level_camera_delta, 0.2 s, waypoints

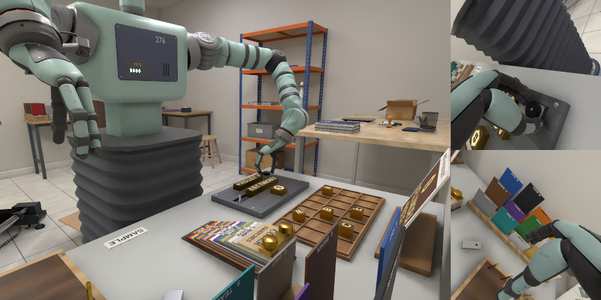R -182 56 298, 0 100 0, 76 0 -65, 81, tips 13 -10 103, 18 89 104, 3 90 105. L 142 267 846, 0 100 1, 93 0 37, 31, tips 12 -18 104, 20 -61 106, 6 -61 105. Base. Camera 303, 0 22 98, 100 0 0

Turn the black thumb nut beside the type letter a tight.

R500500499t500500500i500500500m500500500 L500502500500502500490t500495500i500506500m500505500 B500500500
